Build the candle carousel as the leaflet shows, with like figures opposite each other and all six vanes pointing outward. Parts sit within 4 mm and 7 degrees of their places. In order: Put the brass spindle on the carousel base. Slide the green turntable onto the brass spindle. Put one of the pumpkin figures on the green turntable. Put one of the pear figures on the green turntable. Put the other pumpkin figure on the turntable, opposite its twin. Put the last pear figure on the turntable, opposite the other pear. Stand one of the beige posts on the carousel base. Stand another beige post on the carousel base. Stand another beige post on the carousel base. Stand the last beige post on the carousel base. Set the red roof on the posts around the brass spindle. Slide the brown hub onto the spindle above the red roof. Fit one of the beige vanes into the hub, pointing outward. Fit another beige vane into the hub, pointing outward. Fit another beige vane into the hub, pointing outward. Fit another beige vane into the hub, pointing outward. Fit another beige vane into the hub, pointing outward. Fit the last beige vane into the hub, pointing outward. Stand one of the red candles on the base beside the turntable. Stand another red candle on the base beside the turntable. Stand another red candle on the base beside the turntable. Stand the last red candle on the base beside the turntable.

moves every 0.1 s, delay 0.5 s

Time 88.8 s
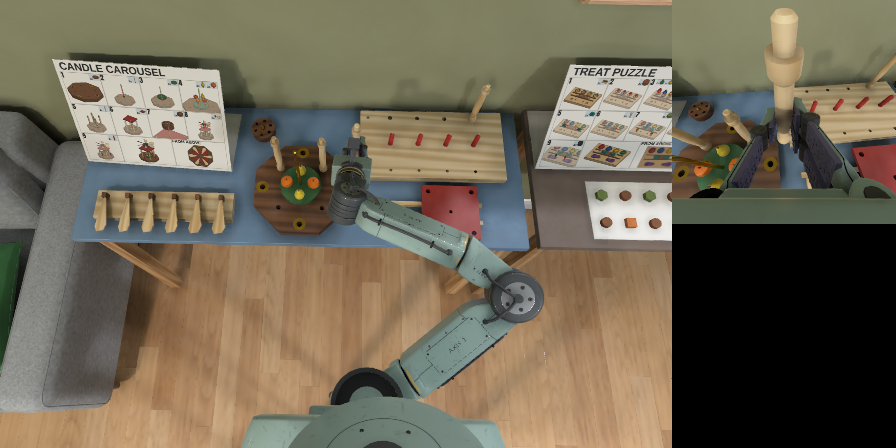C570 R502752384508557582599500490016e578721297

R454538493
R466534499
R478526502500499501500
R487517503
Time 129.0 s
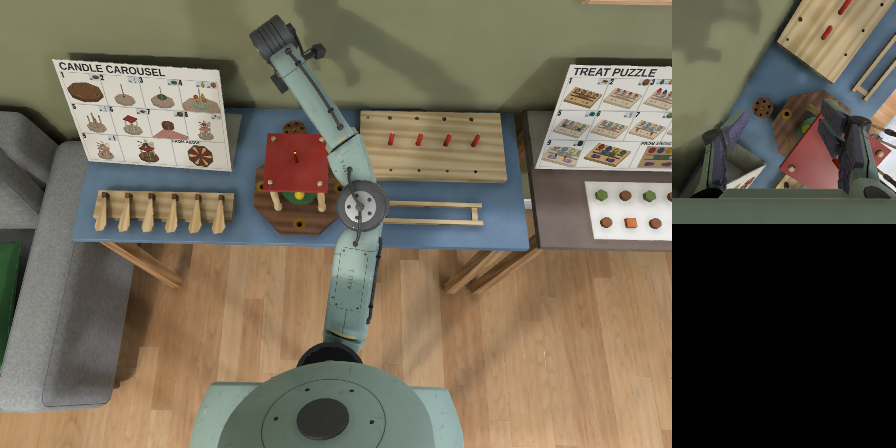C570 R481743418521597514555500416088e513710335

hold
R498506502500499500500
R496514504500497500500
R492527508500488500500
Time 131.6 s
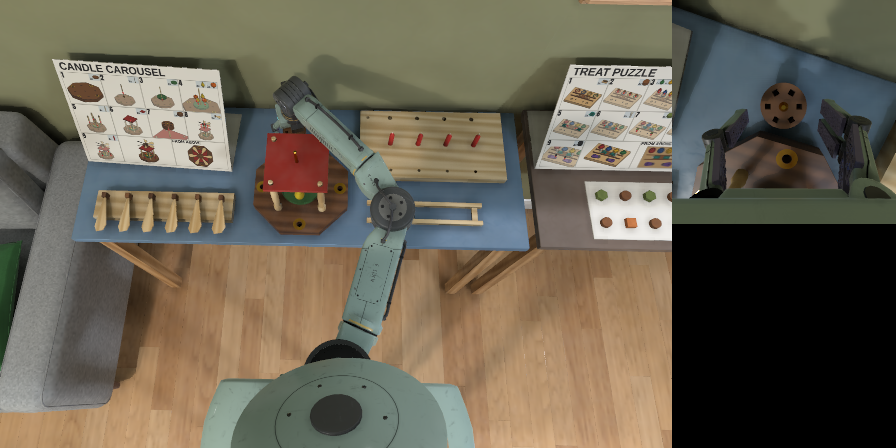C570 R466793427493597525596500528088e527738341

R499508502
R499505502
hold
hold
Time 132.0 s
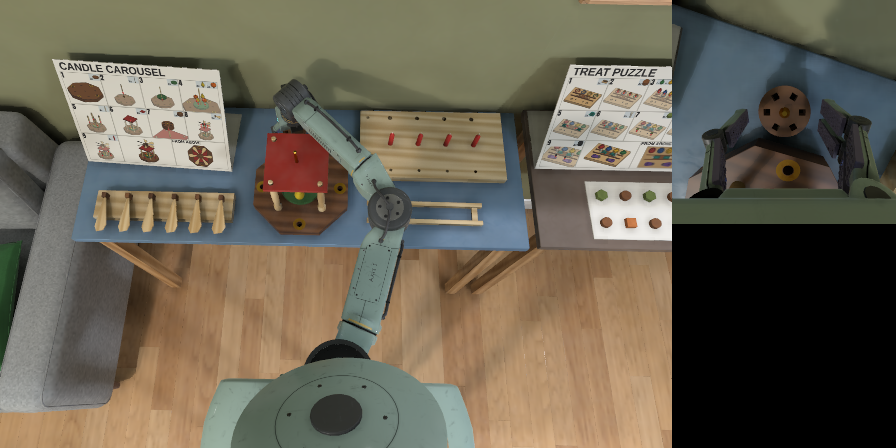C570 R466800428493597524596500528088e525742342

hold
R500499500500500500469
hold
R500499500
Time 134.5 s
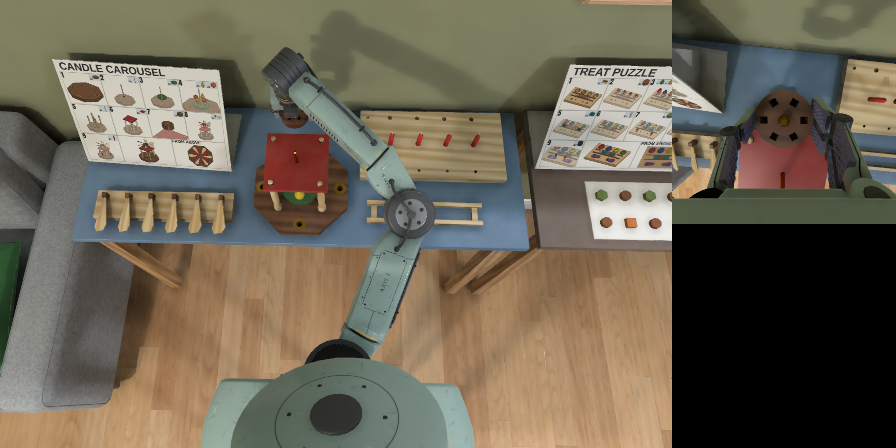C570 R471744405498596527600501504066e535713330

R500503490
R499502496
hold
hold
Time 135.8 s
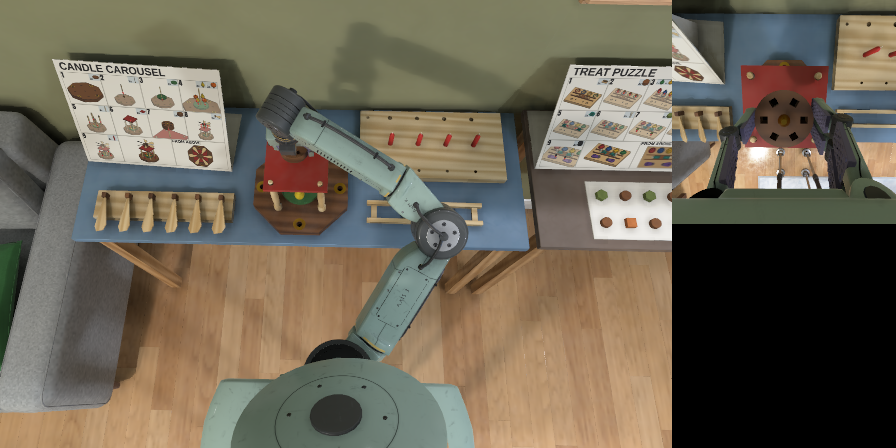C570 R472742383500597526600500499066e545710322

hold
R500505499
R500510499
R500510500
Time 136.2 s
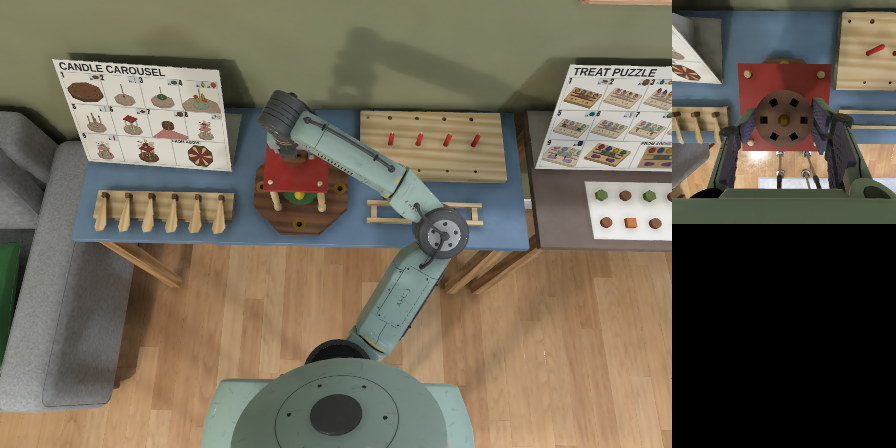C570 R472744383500597526600500499066e546711322

R500505501500501500514
R500502500
hold
hold
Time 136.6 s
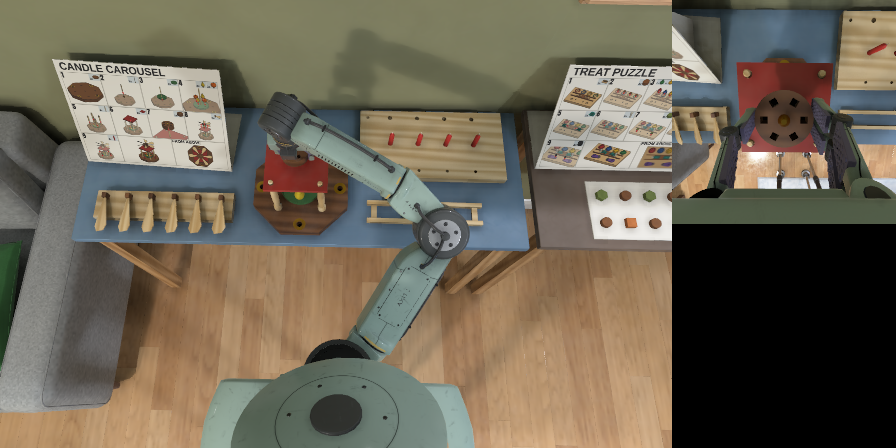C570 R472746383500597526600500499066e546712322

hold
hold
R500494499e499494497
R500488497
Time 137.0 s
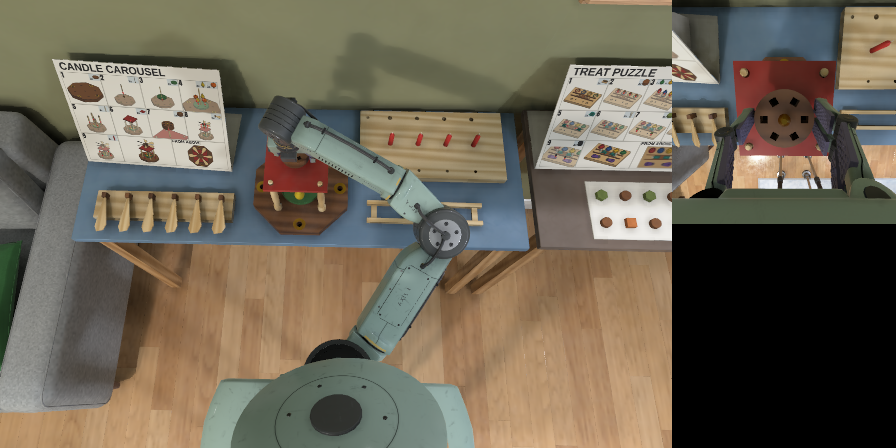C570 R472748383500597526600500498080e547713322

R499482494
R497481491
R490486482499503500500e494499504
R483493473498508500539e492501507
R475505468497516501500e487496507
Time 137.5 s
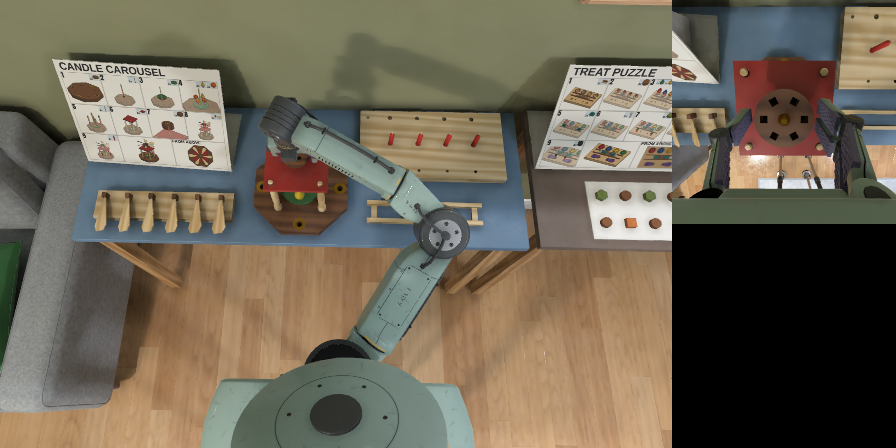C570 R472746383500597526600500498080e546711321

R470515469496524502500e482490506
R466527475495532503500e476502516
R464535482495537504500e472512523
R463543488495540505500e471512522
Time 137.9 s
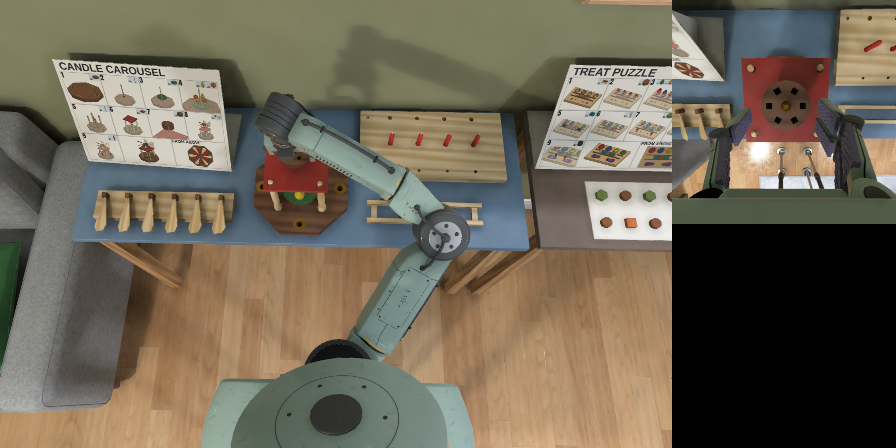C570 R469740377501597525600501495080e544710322

R463544493496541506500e472509518
R462543496497541507500e473521522
R460543498497540507500e473527522
R457544499498541508500
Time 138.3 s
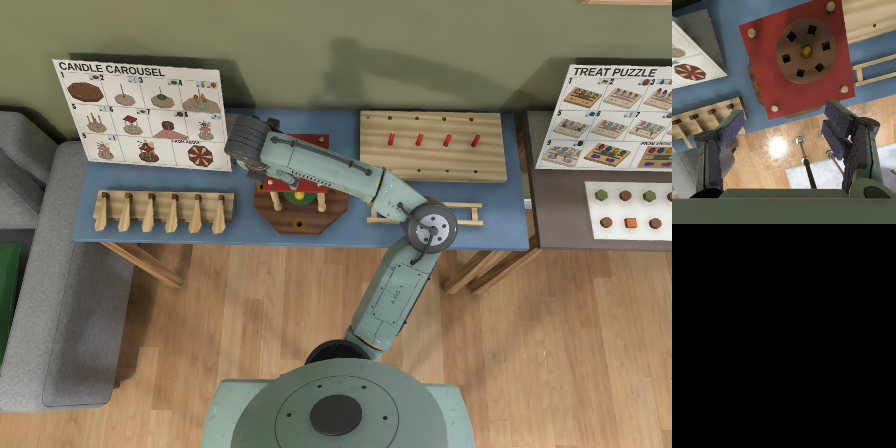C570 R457747365506598518591502458105e535710328

R457542501500538507500
R459538502501530506500
R463534502501520504500e472513510
R474523502501510503500e480508506
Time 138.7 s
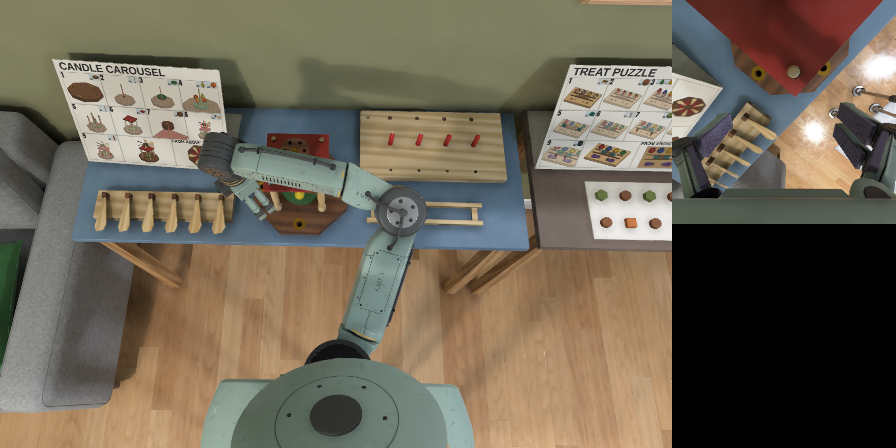C570 R441766362506599509551504414119e523717336

R484513501501504502500
R493506501
R497503501
hold
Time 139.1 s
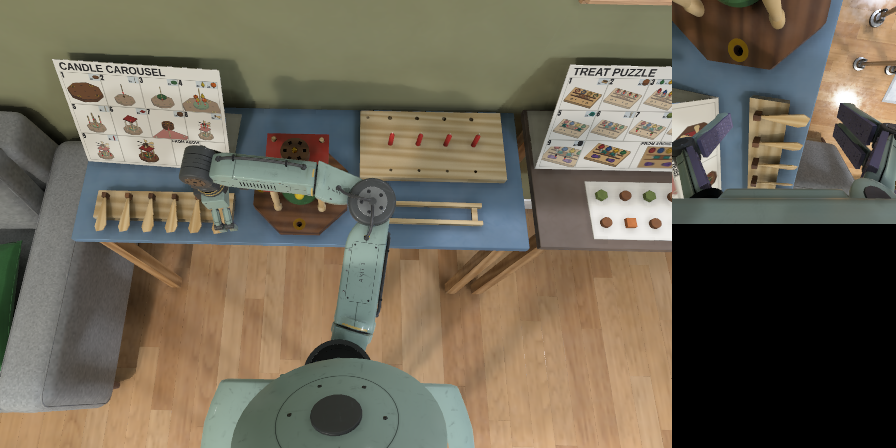C570 R424783361502600506504506400119e510724342

hold
hold
R500505500
R500512501
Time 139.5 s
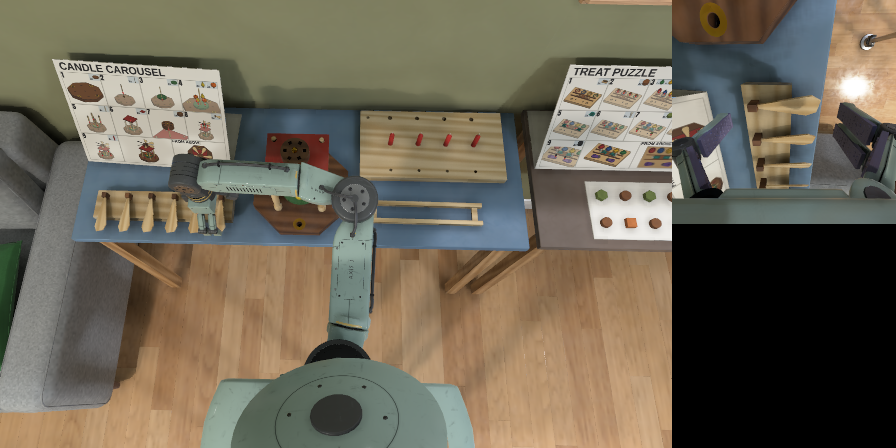C570 R417788362500600506498506400119e506726343

R500518502
R500520502
R500517501e501505501
R500514501
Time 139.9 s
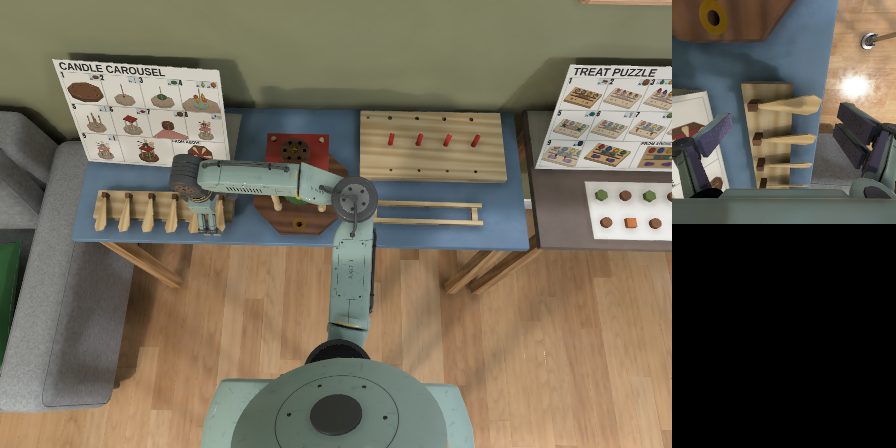C570 R417789362500600506498506400119e507726343

R500509500
R500505500500500500478
hold
hold
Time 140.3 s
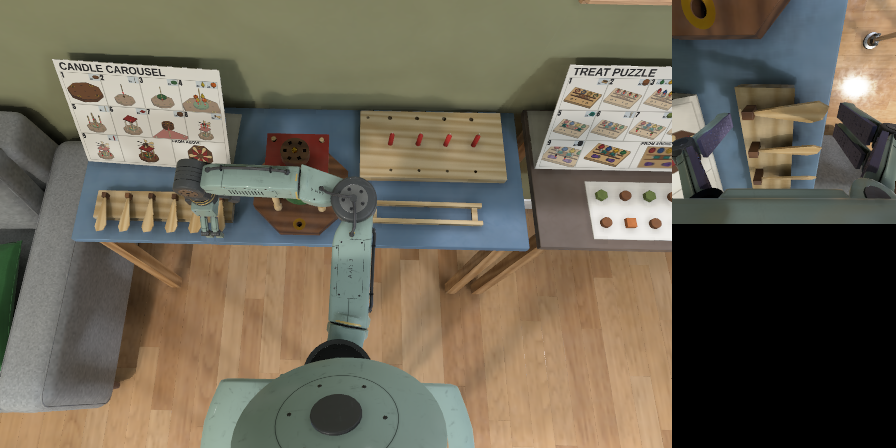C570 R417797362500600506498506400119e506730344

hold
R500499500
hold
hold
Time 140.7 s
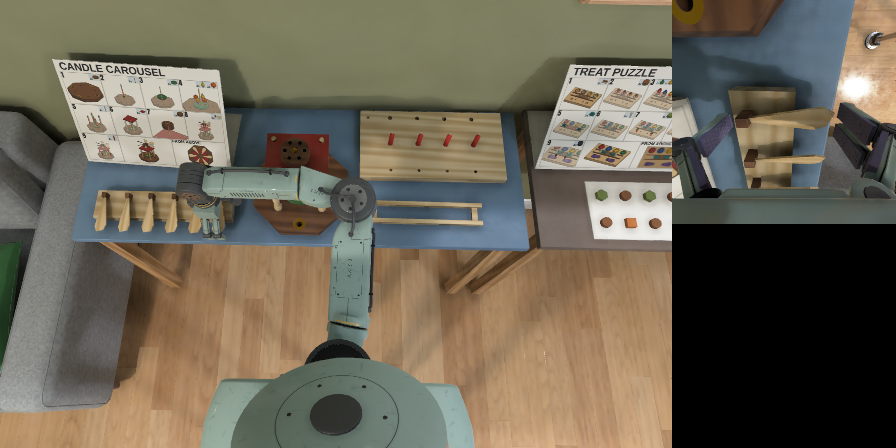C570 R417799363500600506498506400116e506731344

hold
hold
hold
hold
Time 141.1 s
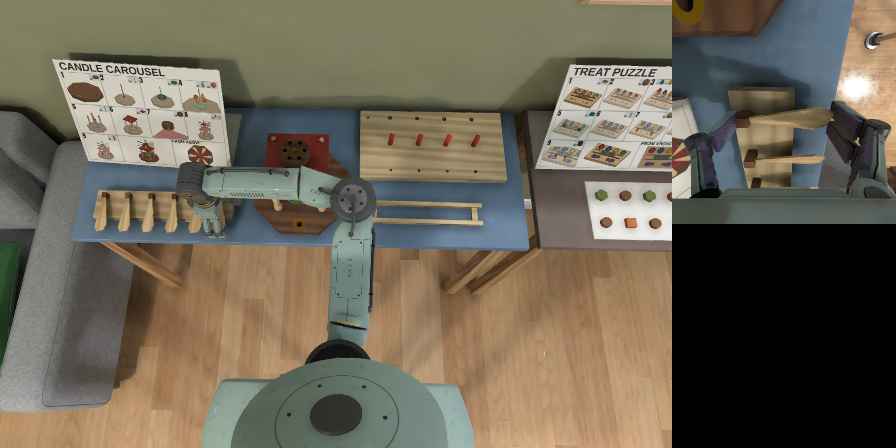C570 R417799362500600506498506400106e506731344

R500495500
R500490500
R500483500
R502478501
R508469502500497500500e508484495
R516460503500492500500e515482493
R525451504499482500500e522482491
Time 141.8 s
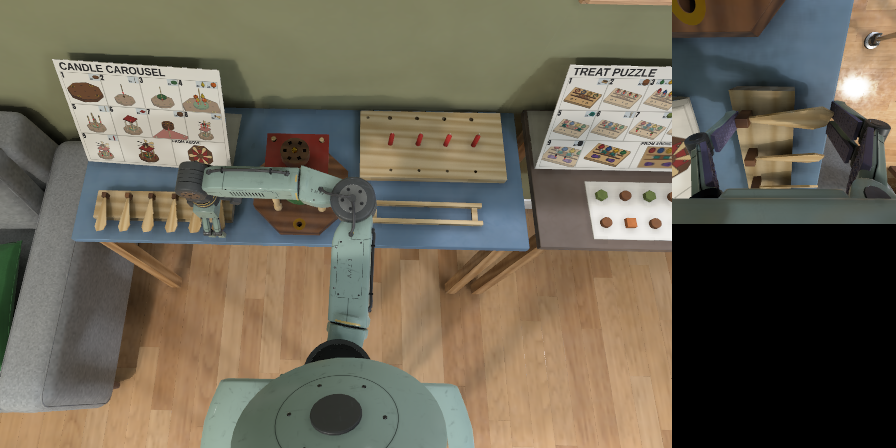C570 R417797362500600506498506400106e506730344

R532448505498473499500e527484489
R536449507498468499500e528488489
R538451507499466499500e527491489
R542452507499464499500e526492489
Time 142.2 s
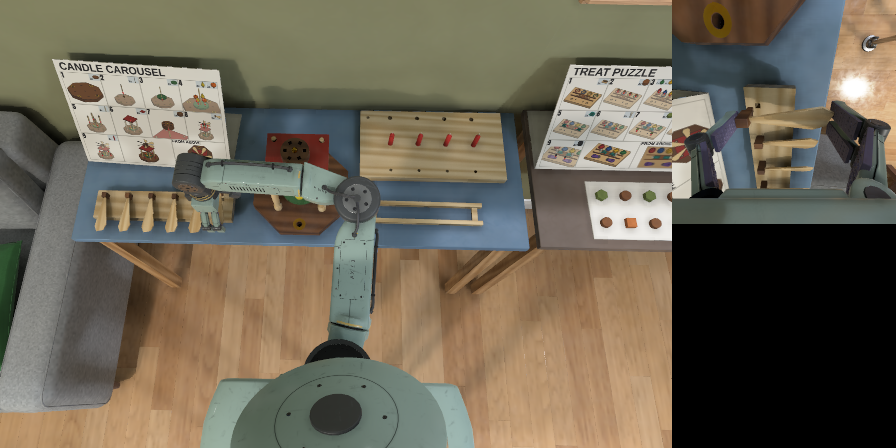C570 R421784363499600507503507400106e510724342

R544456507498464498500e524494489
R546460508498465498500e522496490
R549461509499464498500e522497489
R551465508499464498500e522494487
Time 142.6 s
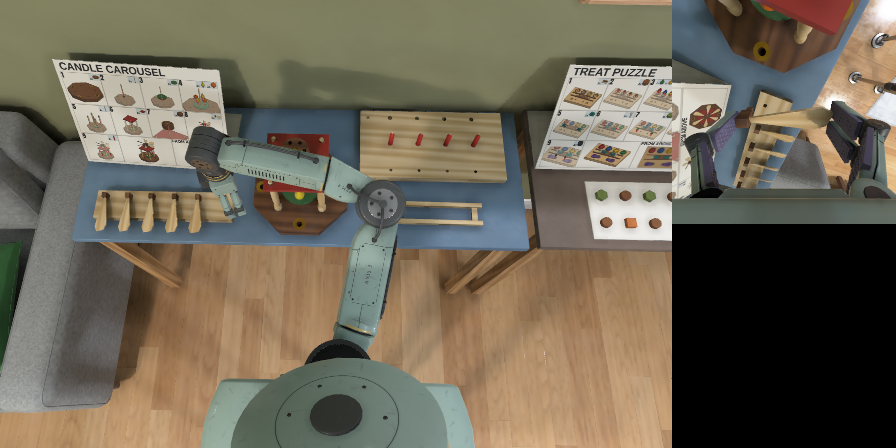C570 R435763366497600504545505411106e522719337

R551469509499466498500e522487483
R553474513499469498500e520489484
R554480517500473498500e519495486
R548493520500481499500e516499489
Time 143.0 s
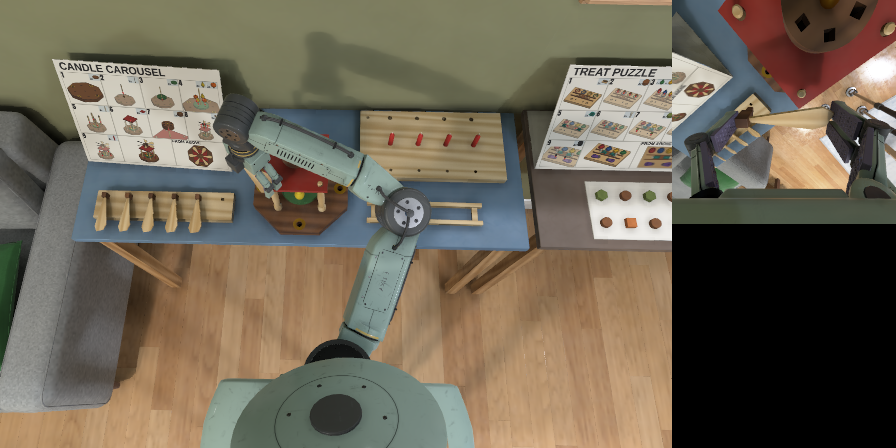C570 R454745370497600502584503445106e532717333

R540502521500489499500e513501492
R528507517e509503496
R516507511
R507505506
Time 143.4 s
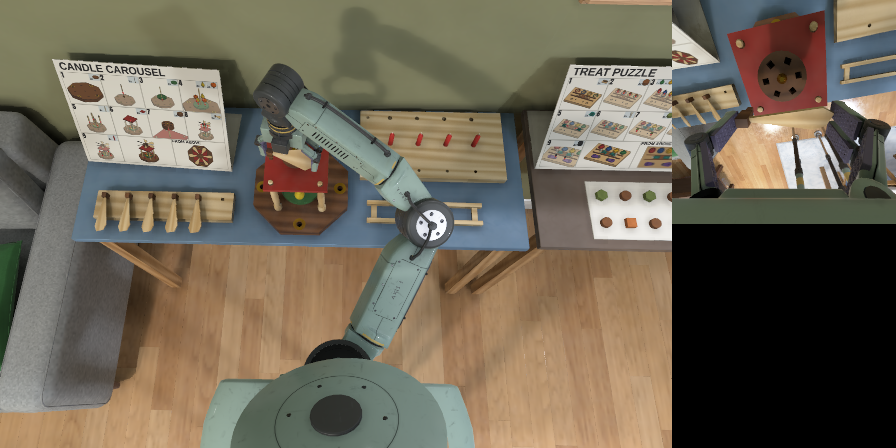C570 R476734375499600500599501488106e541714327

hold
R500501500
hold
hold
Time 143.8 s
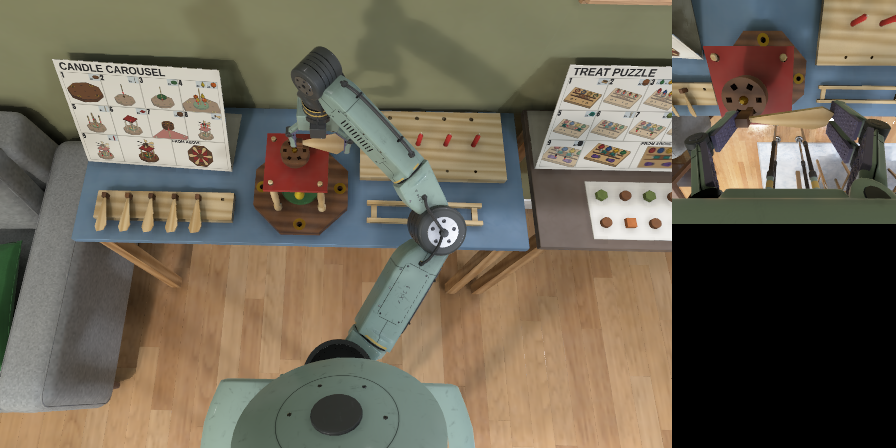C570 R489735382500600500600500498106e545715324

hold
R500505500500499499500e501499498
R501510500e503497496
R501510500e503496495
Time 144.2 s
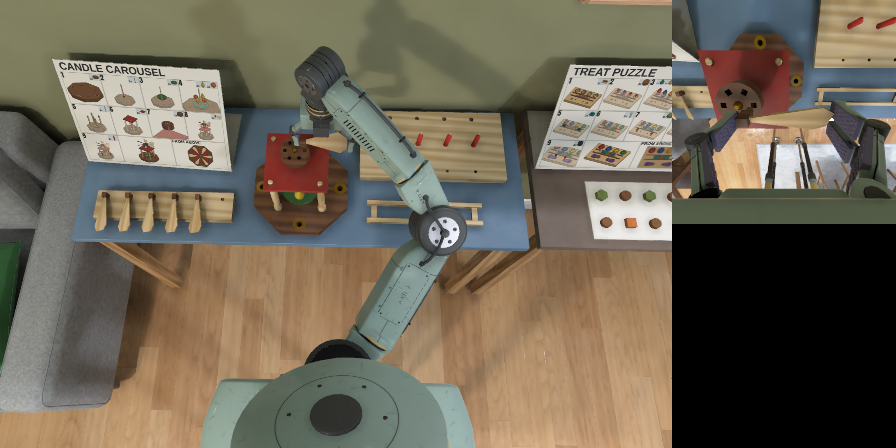C570 R489736383500600500600500498106e546715324

R500507500e503496496
R500506500e502498498
R500505500
hold
R500501500
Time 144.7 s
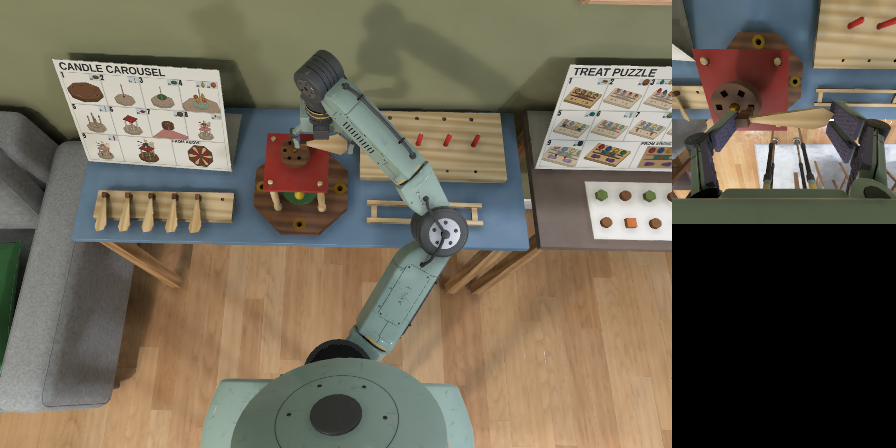C570 R490739383501600500600499499106e546714323

hold
hold
R500503500
R500505500
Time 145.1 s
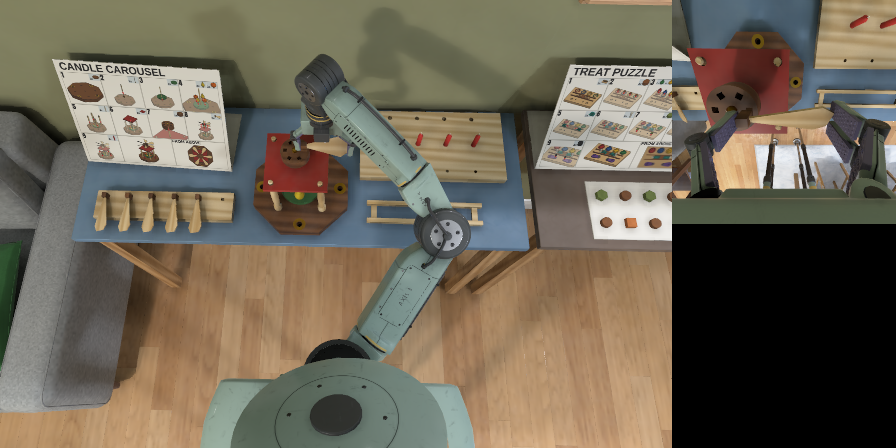C570 R490741383501600500600499499106e547714323

R500506500
R500504500500500500514
R500502500500500500508
hold
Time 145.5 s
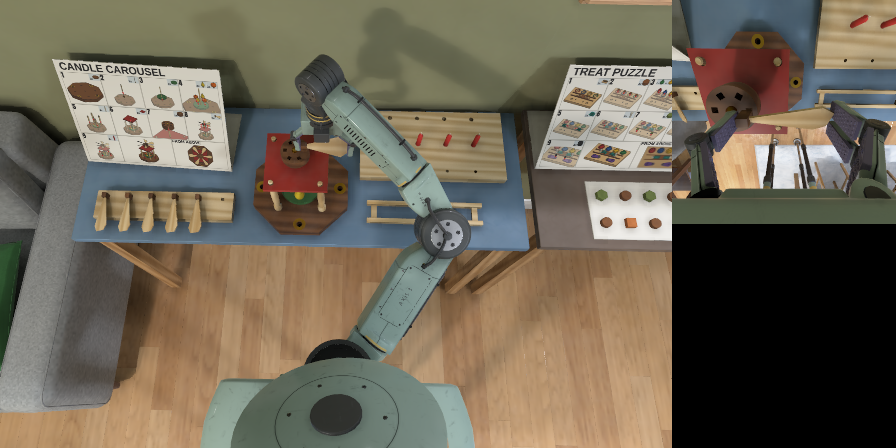C570 R489741383501600500600499499106e547714323

hold
hold
hold
R500495500
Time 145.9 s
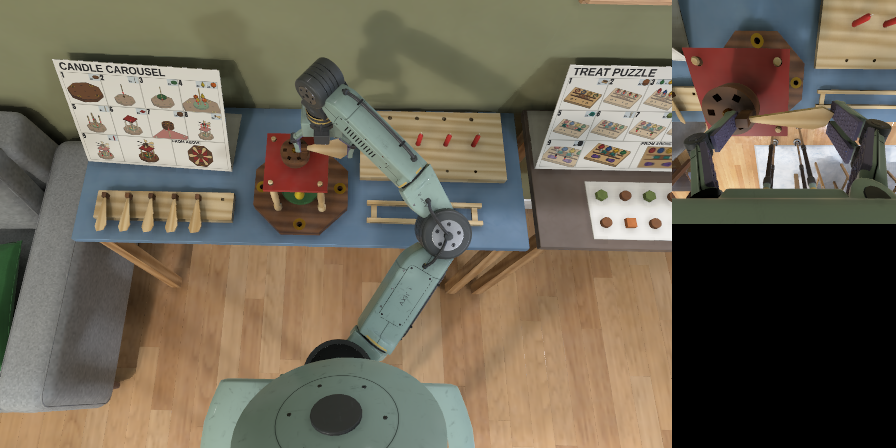C570 R489743383501600500600499499111e548715323

R500489500
R498485500
R495485498
R486491494500501500500e492491500
R475499489500504500500e491493502
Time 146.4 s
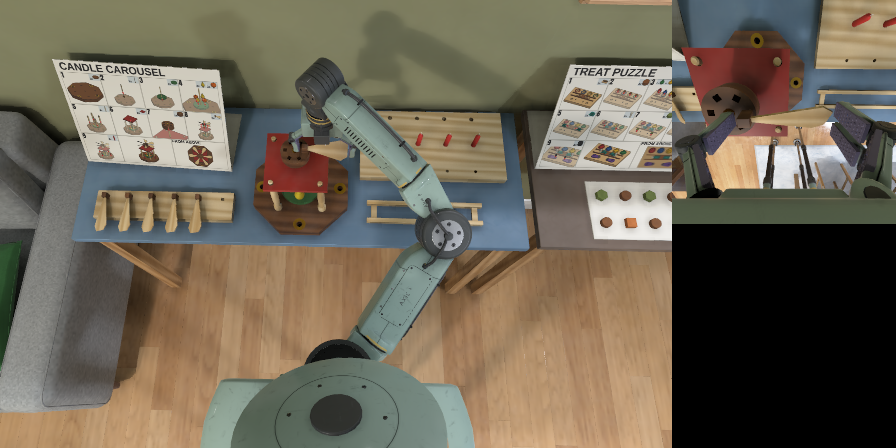C570 R490742383501600500600499499114e548715323

R463507484500510500500e489495505
R453511480500516501506e487495506
R448515478500523501500e484493506
R449517478500527502500e482492506
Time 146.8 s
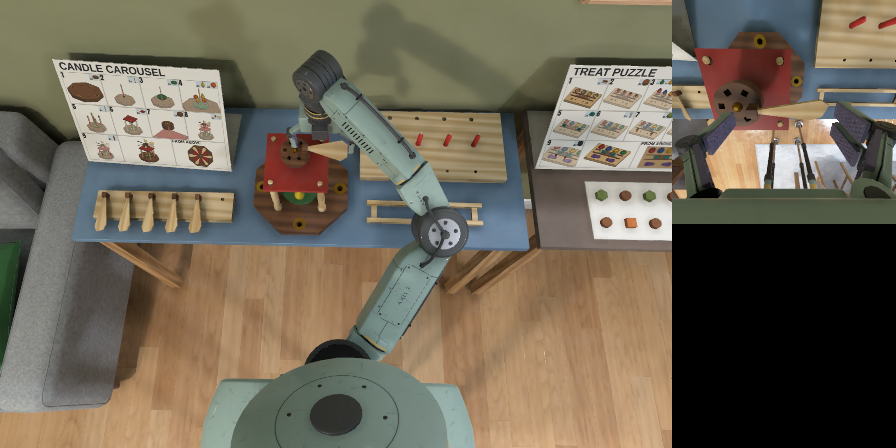C570 R487737381500600500600500498114e545712323

R448520480500530502500e480500512
R449522483501532502500e477507516
R448527486501533502500e474511519
R450530488501532502500e471515520
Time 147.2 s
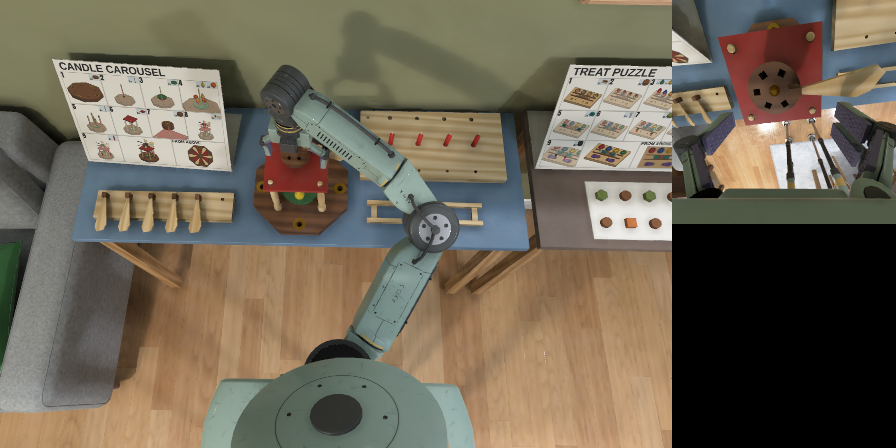C570 R469741373500600500597500476120e539709325

R451533492501532502500
R452537496501532501500e466519519
R453538498502533501500e464520518
R453540499502533501500e462516514
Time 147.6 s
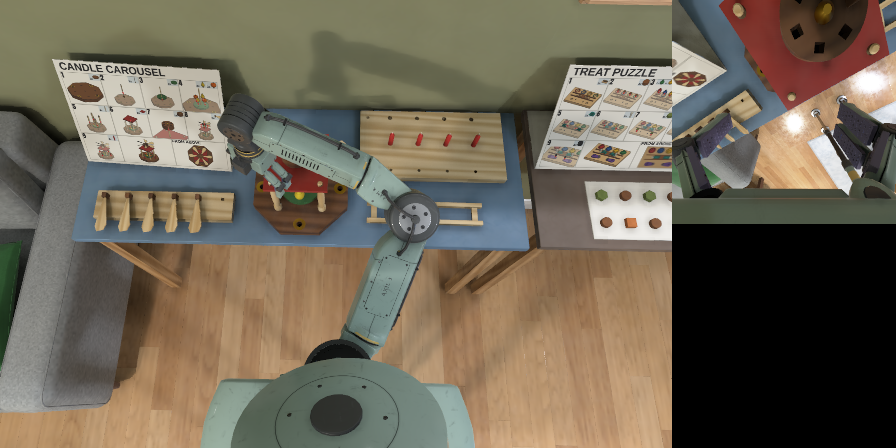C570 R447751366499600502577502436120e529711331

R453540500502530501500e460511510
R455540501502526501500e459511508
R460536501502518501500
R468529501501511501500
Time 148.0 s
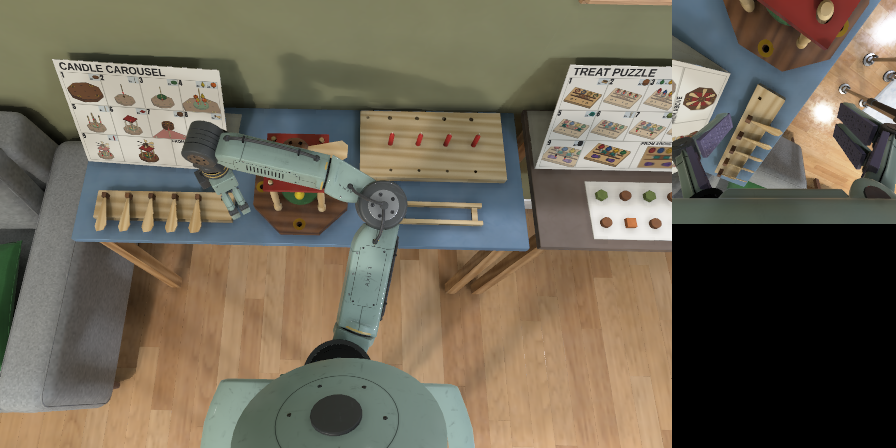C570 R427766363499600504539504408120e514718339

R478520501
R486513501
R494505501
hold
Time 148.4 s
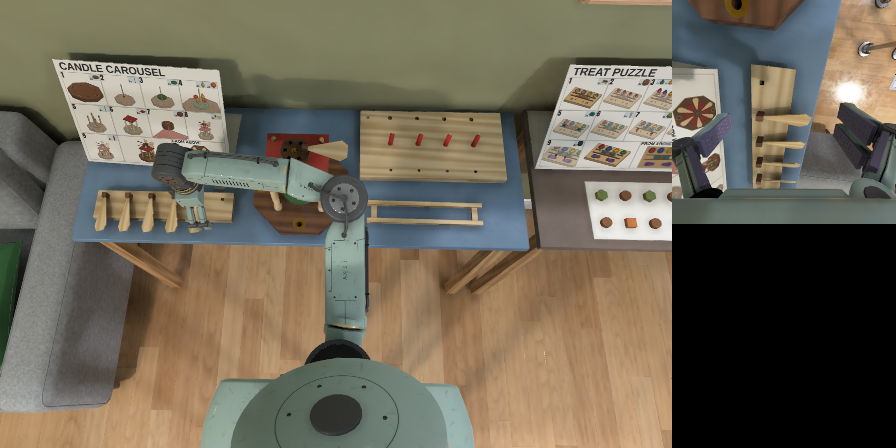C570 R408782362501600506503506400120e497723342

hold
R500500500
hold
R500500500500501500500
